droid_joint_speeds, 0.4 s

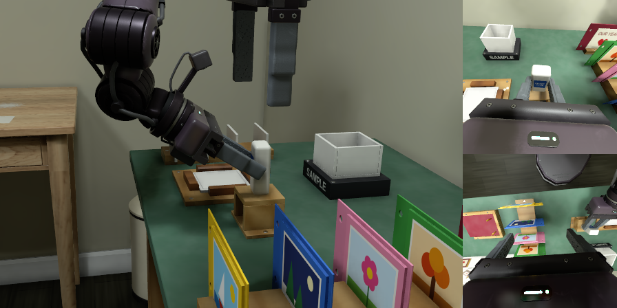R joints -36 130 42 120 -71 26 151, 418 -254 256, 0 0 -100, 0 100 0, 110. L joints 92 -10 -127 101 -74 -60 25, 478 -51 95, 84 -10 -53, -12 -99 -1, 33. Torso joints 751. Base. Camera 253 -773 355, 24 92 -31, 97 -25 3

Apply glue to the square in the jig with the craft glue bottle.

[0.00, 0.00, 0.00, 0.00, 0.00, 0.00, 0.00, 0.00, 0.00, 0.00, 0.00, 0.00, 0.00, 0.00, 0.00, 0.50, 0.000, 0.000, 0.000, 0.000]
